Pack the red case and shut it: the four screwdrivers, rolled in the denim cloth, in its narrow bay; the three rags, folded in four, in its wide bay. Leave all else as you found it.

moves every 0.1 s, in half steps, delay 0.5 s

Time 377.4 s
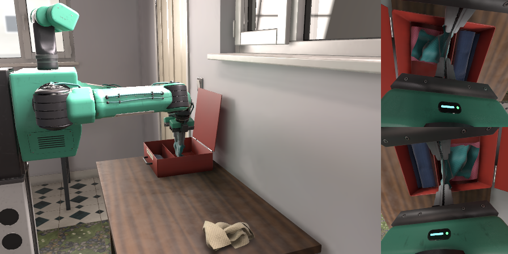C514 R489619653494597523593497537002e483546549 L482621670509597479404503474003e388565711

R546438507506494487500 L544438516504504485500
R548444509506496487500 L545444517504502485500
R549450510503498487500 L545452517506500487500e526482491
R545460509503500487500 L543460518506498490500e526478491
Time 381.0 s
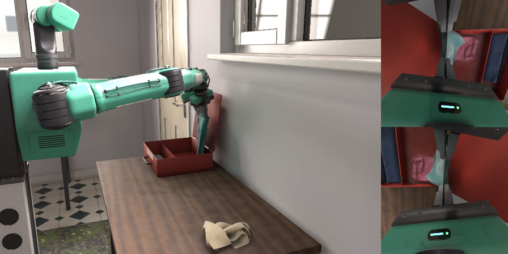C514 R519587663516592536580466550002e480533554 L512589681536592484407533484003e401554707

R518498500506476487500 L501500498509474489500
R516500500506478490500 L500502500508478491500
R511502499506484492500 L500502500506484492500
R507504498504492495500 L498504499504490495500
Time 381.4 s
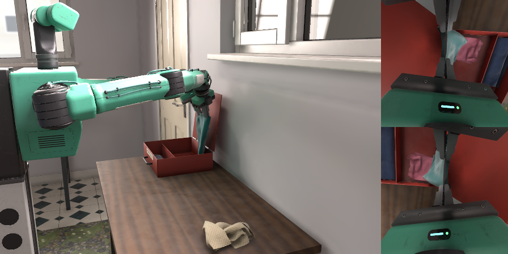C514 R521588664517590541571460558002e480534554 L512589681543590491412539474003e399555708

R503510497 L498512499
R501516496500498497500 L497518500
R500516494 L497518500
R498514493500500500500 L496514499
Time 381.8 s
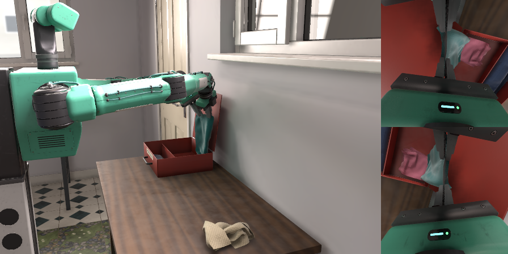C514 R525588665516586548556452567002e481538552 L512590680550586504421548462003e397555709

R486508488496502505500e496500507 L484508494498500506500
R470502483491504511500 L469504490492504512500
R456498478488506514500 L456500487490506515500
R448500477486508517500 L452502486489508517500e486496507
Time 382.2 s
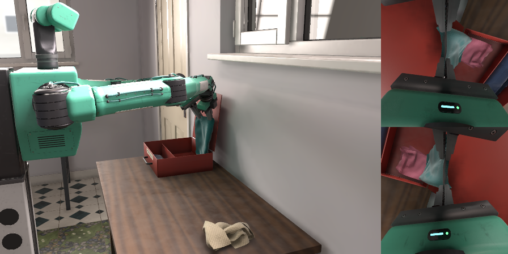C514 R525592666516586549554451569002e482540552 L512593680551586506423549460003e397557709

R451504477486510517500 L453506487487508518500e486494507
R456508478487510515500 L459508486489510517500
R458512478490512515500 L462512489490512515500
R458516478490514515500 L462516489491514516500
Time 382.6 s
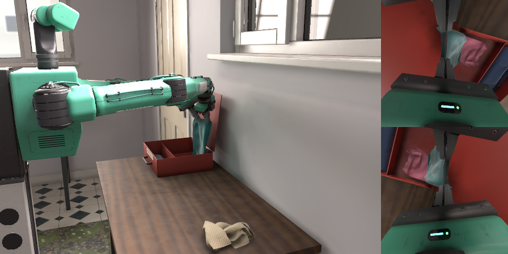C514 R520594664512588545558457569002e482540551 L508595679547589501419543460003e395557709

R457520477490516515500e500504500 L463520487491516516500
R457524477491516514500e501502498 L465524489493516515500
R460526479491514514500 L467526490494514513500
R461528481493512515500 L468530491496512515500
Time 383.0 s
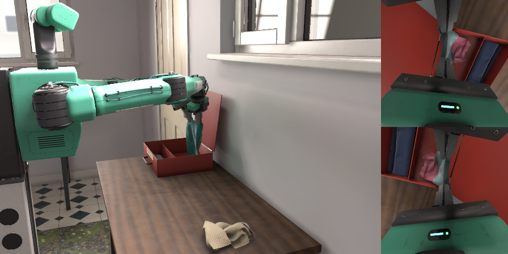C514 R510596660504593536567471568002e482538551 L499597676535593490412529462003e392557711

R466530482494512513500 L470532493496510515500
R467534483492510512500 L471534491497510513500
R472532484495508509500 L474534494498510509500
R473532485499508504500 L477534496499508504500
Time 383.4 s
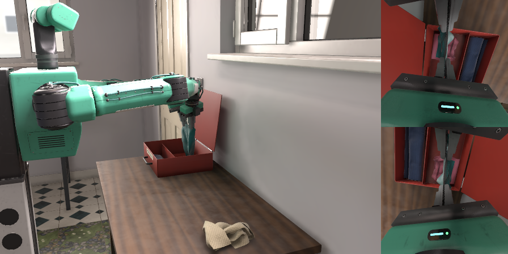C514 R500601657497595530578483561002e483539549 L491603673523595480406517472003e390558711

R478534486499508502500e503512497 L480534496502506501500
R480532486498508499500 L483534496503506500500
R483530489 L486532498502506501500
R489530491500502500500 L490530499502504501500
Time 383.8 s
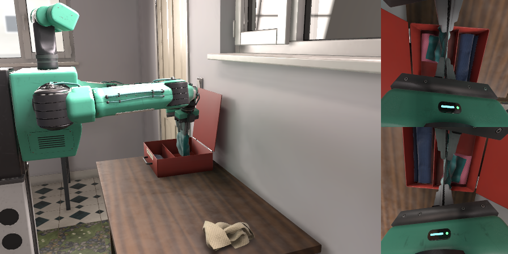C514 R494608654491596526583493555002e484543548 L486609672513596475403508478003e389561711

R494528492 L493528499
R496526492 L494526500e501504498
R498522493 L496524502
R500518494 L497520503
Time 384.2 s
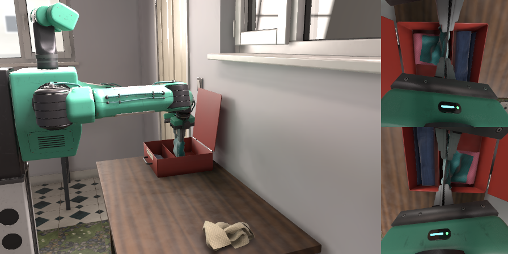C514 R488616652491596526587494550002e485545547 L481618670510596473401506485003e387564712

R502510494 L497512503
R502502494
hold
hold
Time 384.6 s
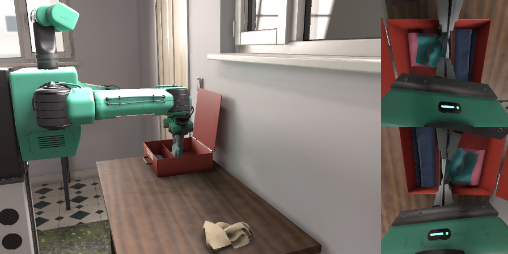C514 R486623652491596527587495549002e485549546 L480624670509596473401505486003e386566711

hold
R505476497 L503478503
R510456498 L506458505503498500500
R511448496498498499500e499474504 L509448505
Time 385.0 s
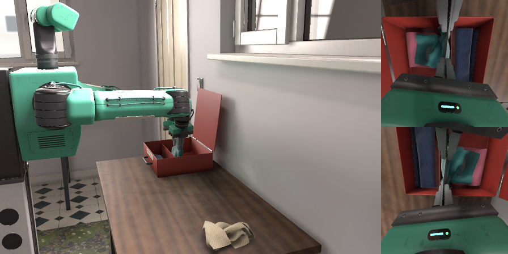C514 R486625652491596527587494549002e485551546 L480627670509596473401505486003e385567711

R511448496e499472507 L509448505502496501500
R516444500500496500500e496476507 L510446506502496501500e510492498
R518442500500494500500 L512442508503496500500e514478499
R520438501498494499500 L515440507503494500500
R523436501498492499500 L516438509502492501500
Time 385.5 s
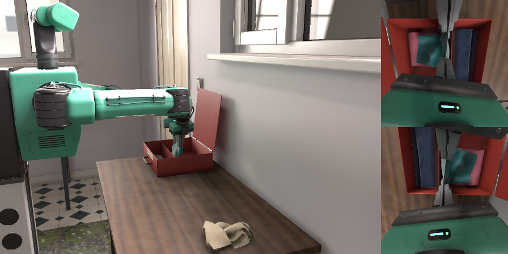C514 R487621652491596527587494549002e485549546 L481623670509596473401506485003e386565711

R526436504500490500500 L519436508500490500500
R527436505500490500500 L518436507500490500500
R521438502498488499500 L510440506503488500500
R513444500498486499500e485478521 L503446503503486500500
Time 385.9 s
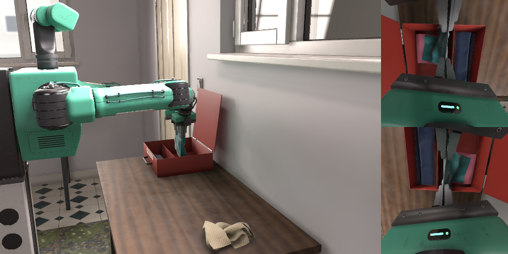C514 R490610653490596527585494552002e485542547 L483611671510596474402505483003e388562712

R503448497500484500500e487476518 L491448498502482501500
R495454493500482500500 L481454494502480501500
R491468492500482500500 L478468492500482500500e486482507
R488484492500482500500 L477486491500484500500e484488507
